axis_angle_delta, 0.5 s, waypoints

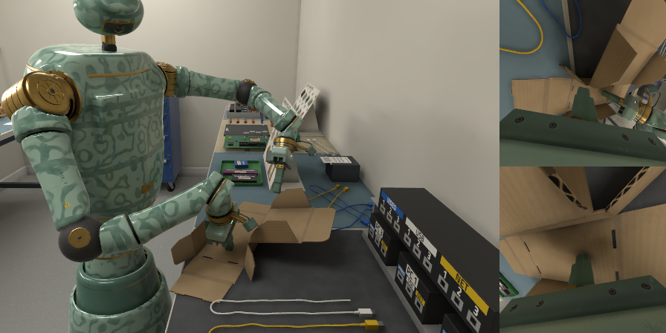R 431 -52 818, 0 39 -92, 2 -92 -39, 0. L 507 144 916, 1 -51 -86, 2 -86 51, 0. Base. Camera 748 -819 1340, -31 89 -34, 94 33 2

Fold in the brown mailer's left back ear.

right position: 0.0 -0.1 -0.7; rotation: -0.92 0.40 -0.05 0.3; gripper: 0.0
left position: 5.1 -1.5 -7.0; rotation: 0.88 -0.33 -0.35 0.4
base: 0.0 0.0 0.0
